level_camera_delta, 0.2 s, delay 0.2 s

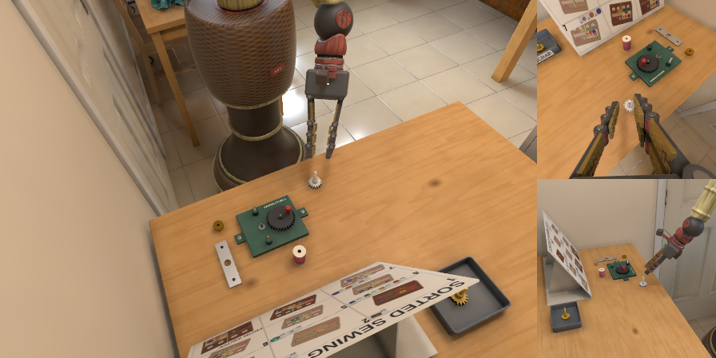R 71 608 545, -12 81 -57, -97 2 24, 27. Camera 714, -7 79 60, 100 9 0

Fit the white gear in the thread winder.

R493514504501503501500
